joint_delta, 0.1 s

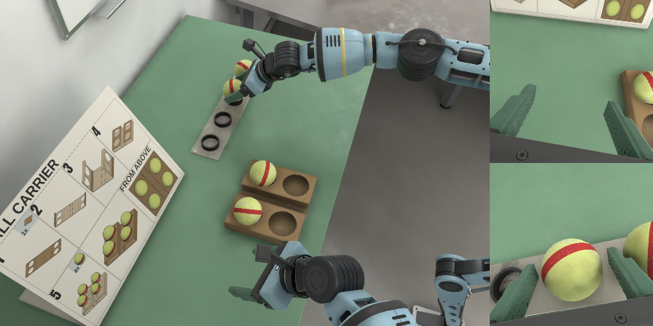R joints 118 17 -112 28 -89 34 25, 847 -318 48, 70 -6 -71, -9 -100 0, 80. L joints 129 51 -101 103 -120 50 50, 662 239 131, 69 -17 -71, -26 -97 -2, 79. Torso joints 352. Base. Camera 581 549 904, 16 -58 -80, -97 -26 -1

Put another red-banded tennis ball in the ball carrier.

R495493504485504498490500 L500500500500500499500500 B500500500
